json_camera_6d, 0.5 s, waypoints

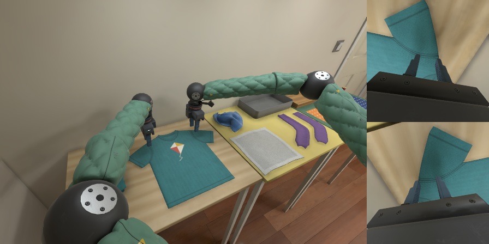R 58 26 931, -1 80 60, 45 54 -72, 40. L -173 91 839, -1 80 59, -42 -54 73, 40. Base. Camera 1464, 1 -80 -60
{"right": {"position": [0.058, 0.026, 0.931], "rotation": [0.894, -0.263, 0.361, 0.447, 0.536, -0.716], "gripper": 0.040}, "left": {"position": [-0.173, 0.091, 0.839], "rotation": [-0.906, 0.246, -0.345, -0.424, -0.541, 0.726], "gripper": 0.040}, "base": [0.000, 0.000, 0.000]}

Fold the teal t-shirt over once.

{"right": {"position": [0.057, 0.027, 0.932], "rotation": [0.898, -0.259, 0.356, 0.440, 0.540, -0.717], "gripper": 0.040}, "left": {"position": [-0.173, 0.092, 0.842], "rotation": [-0.903, 0.249, -0.349, -0.429, -0.541, 0.724], "gripper": 0.040}, "base": [0.000, 0.000, 0.000]}
